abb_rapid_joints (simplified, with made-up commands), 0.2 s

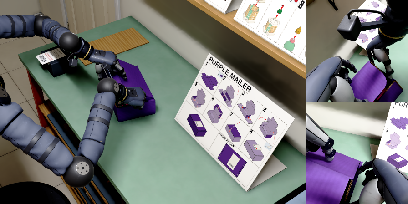R joints 41 41 -47 113 36 -71 68, 556 -127 88, 5 39 -92, 99 -13 0, 52, tips 18 0 124, 15 92 125, 7 43 74, -10 40 66, -22 39 60. L joints 65 22 -71 115 27 -79 58, 520 -44 162, 24 -11 -96, -87 42 -26, 47, tips 15 -4 124, 15 -89 126, 7 -44 74, -10 -41 66, -22 -39 59. Torso joints 682. Base. Camera 96 -1261 1182, 33 67 -67, 90 -44 -1
T_ROB_R: MoveAbsJ [41.4,41.1,-47.1,112.5,36.4,-71.2,68.3], v10, fine, tool0;
T_ROB_R: g_MoveTo 52.2;
T_ROB_R: Set_thumb [18.2,0.1,124.0];
T_ROB_R: Set_index [15.4,91.6,125.1];
T_ROB_R: Set_middle [6.6,43.2,73.6];
T_ROB_R: Set_ring [-10.1,39.8,65.9];
T_ROB_R: Set_little [-21.7,38.9,59.8];
T_ROB_L: MoveAbsJ [65.1,22.0,-71.4,115.1,27.4,-79.3,58.0], v10, fine, tool0;
T_ROB_L: g_MoveTo 47.2;
T_ROB_L: Set_thumb [14.9,-4.2,124.3];
T_ROB_L: Set_index [15.4,-89.0,125.7];
T_ROB_L: Set_middle [6.6,-43.8,74.2];
T_ROB_L: Set_ring [-10.0,-40.5,65.6];
T_ROB_L: Set_little [-21.6,-38.7,59.4];
Set_torso [681.9];
Set_base [0.0,0.0,0.0];

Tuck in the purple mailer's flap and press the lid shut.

T_ROB_R: MoveAbsJ [39.7,40.4,-48.4,111.3,33.7,-69.8,68.7], v80, fine, tool0;
T_ROB_R: g_MoveTo 37.2;
T_ROB_R: Set_thumb [8.8,5.2,124.7];
T_ROB_R: Set_index [14.5,92.6,126.1];
T_ROB_R: Set_middle [6.6,43.2,73.7];
T_ROB_R: Set_ring [-10.2,39.9,65.6];
T_ROB_R: Set_little [-21.3,39.3,59.5];
T_ROB_L: MoveAbsJ [66.6,25.2,-71.2,114.2,33.8,-71.5,51.6], v80, fine, tool0;
T_ROB_L: g_MoveTo 46.7;
T_ROB_L: Set_thumb [14.4,-4.3,124.3];
T_ROB_L: Set_index [15.4,-89.2,125.7];
T_ROB_L: Set_middle [6.6,-43.8,74.3];
T_ROB_L: Set_ring [-10.1,-40.6,65.4];
T_ROB_L: Set_little [-21.3,-38.6,59.5];
